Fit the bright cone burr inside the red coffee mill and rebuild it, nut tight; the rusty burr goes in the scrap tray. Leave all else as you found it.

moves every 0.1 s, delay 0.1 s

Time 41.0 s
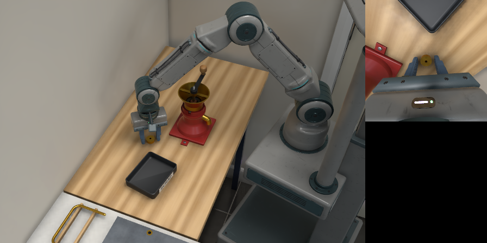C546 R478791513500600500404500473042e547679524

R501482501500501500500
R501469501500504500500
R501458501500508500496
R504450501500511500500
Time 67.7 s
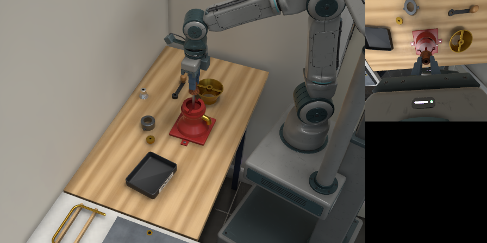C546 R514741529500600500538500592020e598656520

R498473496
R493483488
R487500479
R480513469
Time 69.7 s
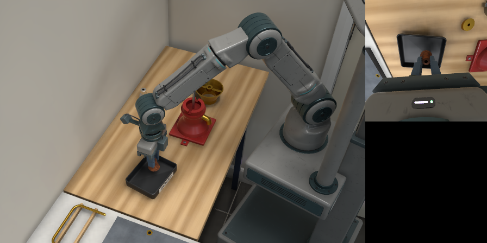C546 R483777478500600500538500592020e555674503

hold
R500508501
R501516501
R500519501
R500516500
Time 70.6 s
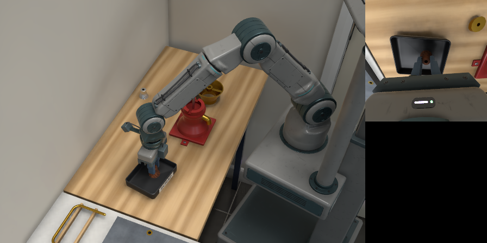C546 R483786478500600500538500592020e551677502

hold
R500500500
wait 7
R500500500500500500515
hold
hold
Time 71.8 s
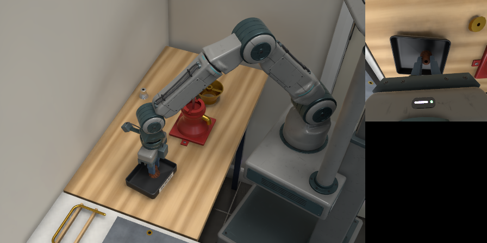C546 R483786478500600500538500592028e551677502

hold
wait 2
R500492500
R500483500
R501472500
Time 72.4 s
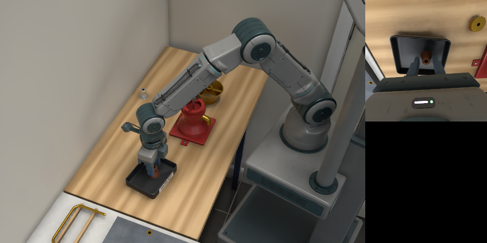C546 R483785478500600500538500592035e552677502

R501466502
R500467506
R498474514500500500503
R496483529
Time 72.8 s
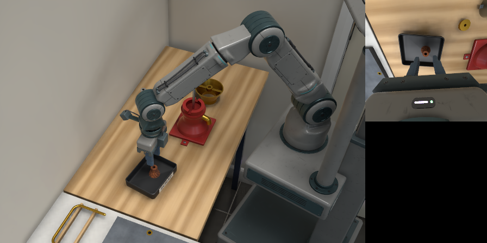C546 R483772479500600500538500592035e557672504

R495489544
R494494553
R493498555
R493500555
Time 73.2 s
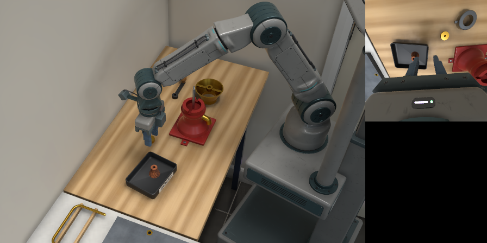C546 R481766496500600500538500592038e559670511

R494500555
R494499556
R493500556
R493500555
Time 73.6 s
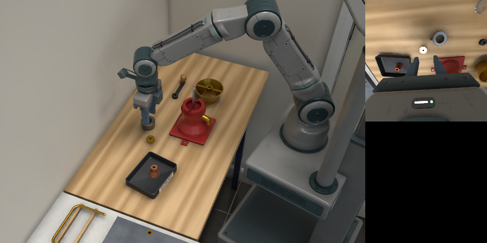C546 R478766520500600500538500592038e558670519

R493500555
R494500555
R494500556
R493500555
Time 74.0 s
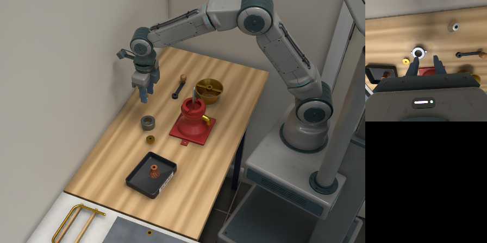C546 R475766543500600500538500592038e555673528

R493502552
R495508542
R497515530
R498520515
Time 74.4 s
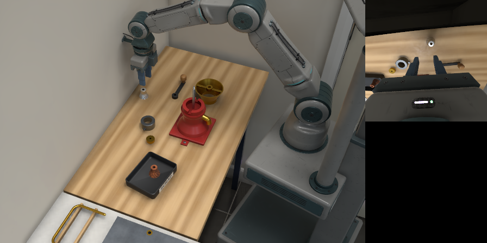C546 R472768565500600499538500592038e550678538

R499521505
R500514501
R500505500
hold
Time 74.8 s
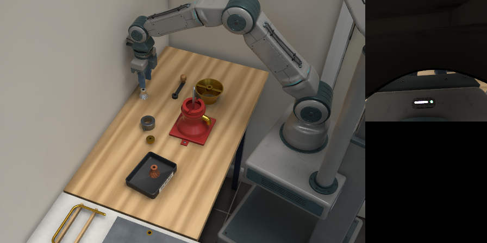C546 R472775569500600500538500592038e547682540

hold
R497509501
R495517502
R495521502
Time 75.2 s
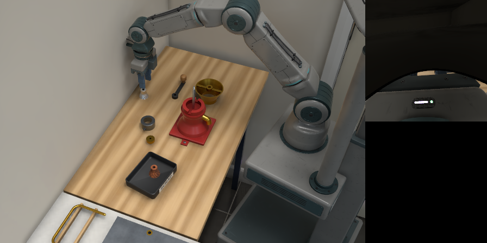C546 R471777569500600500538500592038e546682541

R497518501
R499516501
R500513500
R501507500
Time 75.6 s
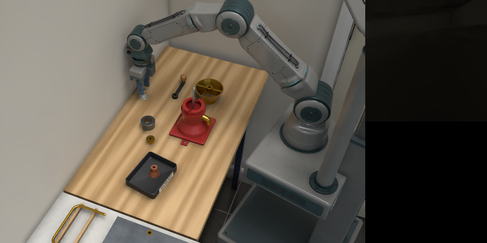C546 R470785569500600500538500592038e543686542

hold
R500500500
R500500500500500500462
hold
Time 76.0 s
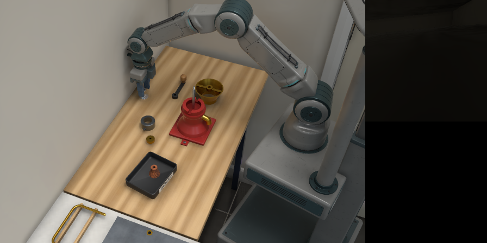C546 R470787569500600500538500592038e543687542

hold
hold
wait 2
R500491500
R500481500501501500500
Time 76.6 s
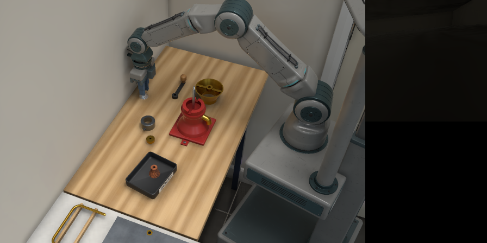C546 R470787569500600500538500592020e543687542

R501468500501502500500
R503459498500503500500
R507452494500504500500
R512450489500505500500
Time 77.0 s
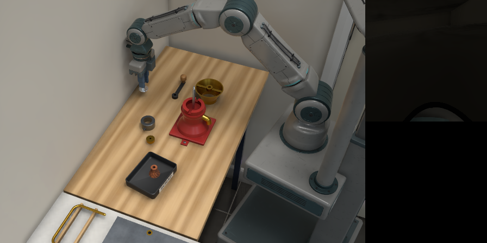C546 R470775569500600500541500591020e546682540

R518452483500505500500
R523456478499505500500
R529461474499505499500
R532467471500505499500
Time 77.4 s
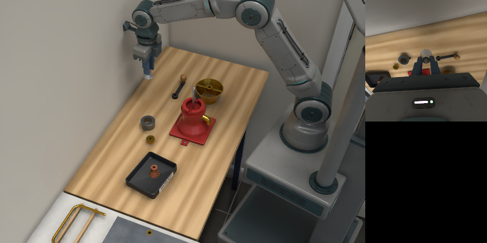C546 R477755562499600500547500588020e558672534

R535473468500505500500
R537476467500505500500
R537478466500505499500
R537479466500505499500
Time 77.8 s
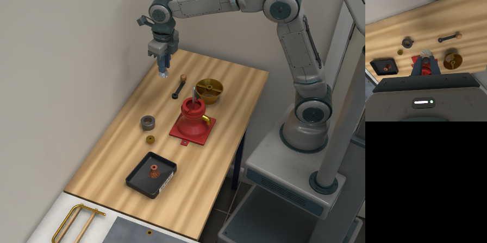C546 R492742549499600500554500584020e575662527

R538480466500505500500
R537481467499505500500
R531488471499504500500
R524497478500503499500
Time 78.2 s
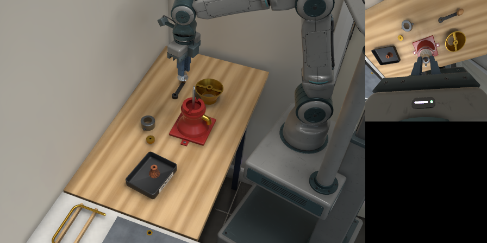C546 R508734535499600501560500580020e593656521

R515505486500502499500
R506510494
R501508499
hold
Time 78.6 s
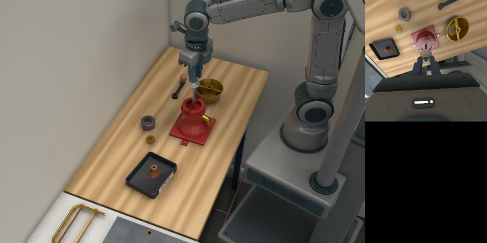C546 R515735528500600500563500578020e600655520

hold
hold
R500500500
R500502500500501500500
R500504500
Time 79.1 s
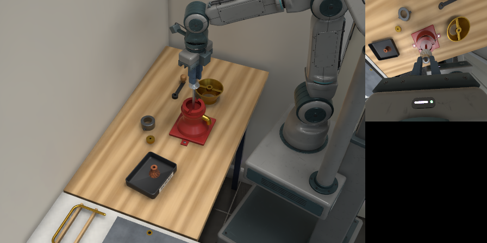C546 R515736528500600500563500578020e600655520

R499505501
R499505501
R500505500
R501505500
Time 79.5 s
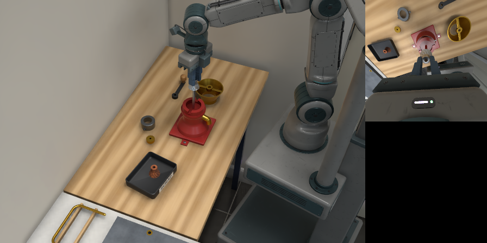C546 R515738528500600500563500577020e599656520

R500505500
R500505500
R500505500
R500505500
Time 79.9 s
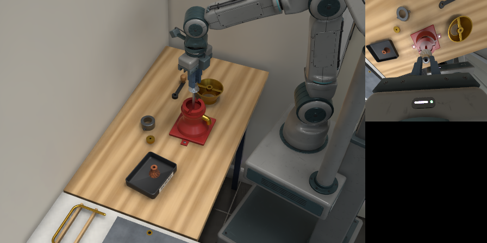C546 R515740528500600500563500577020e599656520

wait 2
R500499500
hold
R500501500
R500509500
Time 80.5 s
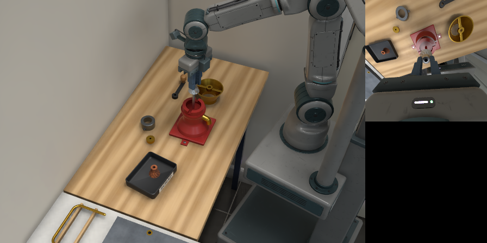C546 R515742528500600500563499577020e598656520

R500518500
R500524500
R500525500
R500526500
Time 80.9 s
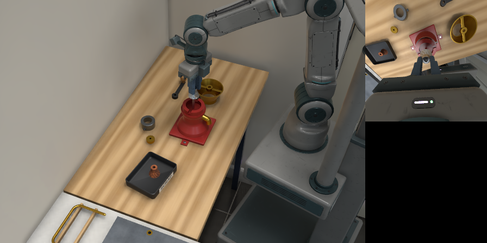C546 R515748528500600500563500577020e596656520

R500525500
R500521500
R500515500
R500510500
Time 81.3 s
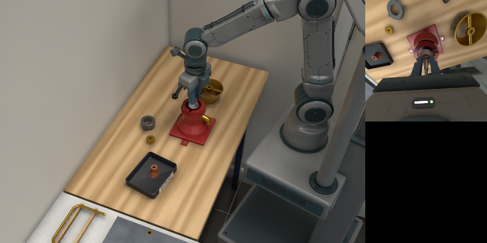C546 R515759528500600500563500577020e591657521

R500507500
R500504500
hold
hold
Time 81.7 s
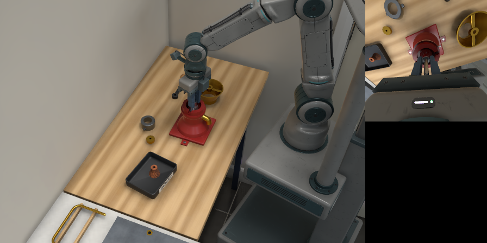C546 R515762528500600500563500577020e590657521

R500500500
hold
hold
hold
R500500500500500500518
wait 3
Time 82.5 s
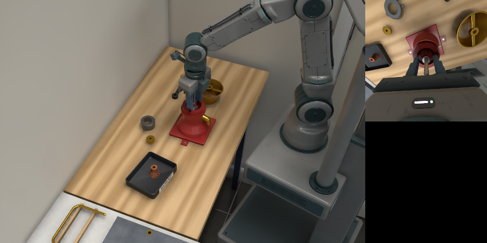C546 R515762528500600500563500577038e590657521

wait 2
R500492500
R500482500
R500468500
R500459500
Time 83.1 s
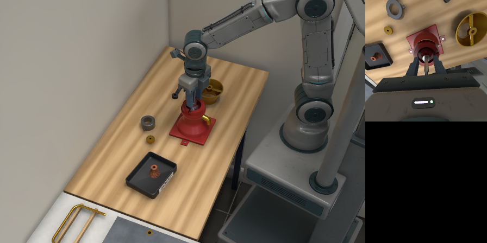C546 R515758528500600500563500577038e592657521

R500457500500499500500
R498462500
R489478501500498500500
R479496502500496500528
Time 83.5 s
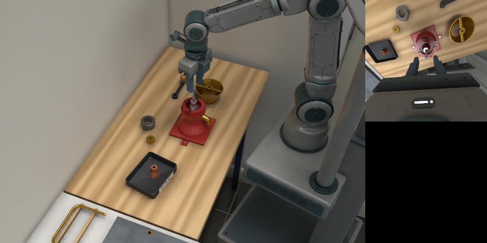C546 R515741528500600500563500578038e598656520

R468515503500494500500
R461528504500493500500
R457534504500492500500
R456536504500492500500
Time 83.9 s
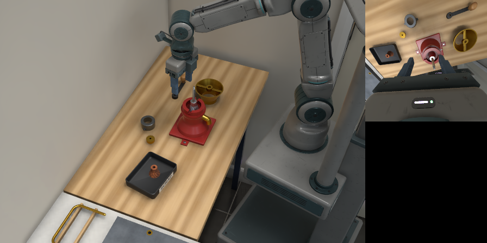C546 R502745529500600500556500583066e585658522

R456536504500492500500
R457536505500492501500
R462538504500492501500
R469538503500493501500
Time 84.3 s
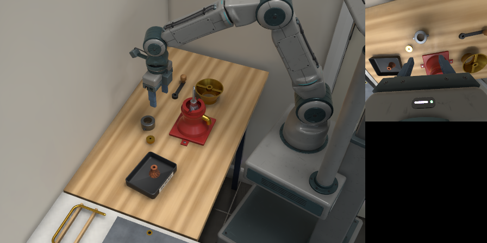C546 R484761531501600500546500589066e564667524

R481535502500495501500
R493528501
R500515500500499500500
R500505500
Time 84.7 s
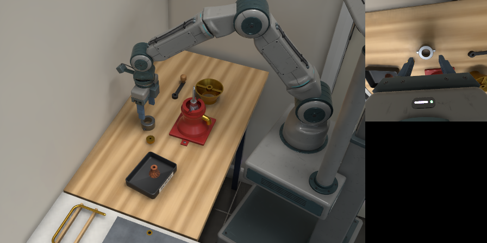C546 R475775532500600500539500592066e552675526

hold
hold
R501508500
R501517500
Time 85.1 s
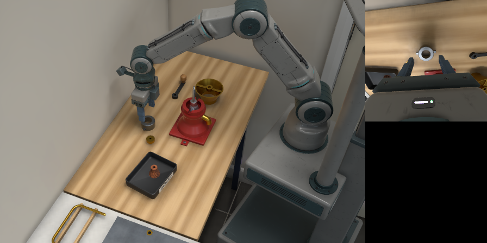C546 R475777532500600500539500592066e551675526

R500521500
R500519500
R500516500
R500512500
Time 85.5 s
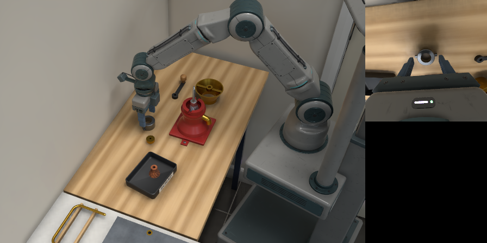C546 R475784532500600500539500592066e548678527

R501507500
hold
hold
R499499500500500501460
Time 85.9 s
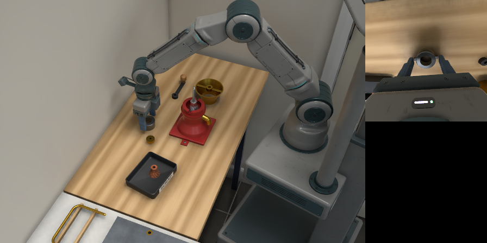C546 R475788532500600500539500592066e547679527

R499500500500500501460
R500500500500500500460
R501500500500500500490
R500500500500500500490
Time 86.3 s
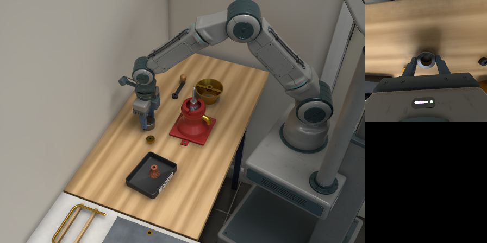C546 R475788532500600500539500592050e547679527

R500500500500500500490
hold
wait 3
R500491500
R500481500
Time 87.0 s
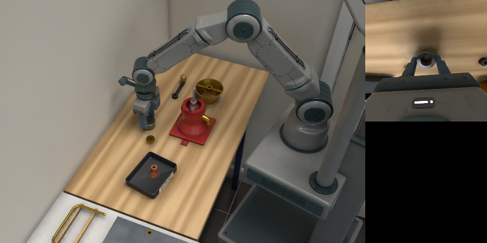C546 R475788532500600500539500592051e547679527

R501468500
R502458500
R504450500
R507446500
